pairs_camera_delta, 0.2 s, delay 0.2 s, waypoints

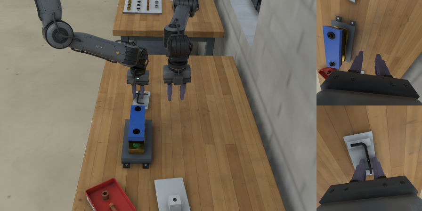R -91 -48 1576, -2 78 62, -100 -6 3, 24. L 65 -36 1293, -2 79 61, 100 -4 8, 36. Base. Camera 963, 2 -79 -62

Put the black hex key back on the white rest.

R: position x=+0 y=-5 z=-4 rotation rx=+0.1 ry=+0.5 rz=+0.2 grip=+12 | L: position x=+1 y=+0 z=+0 | base forward=+0 left=+0 turn_left=+0.0
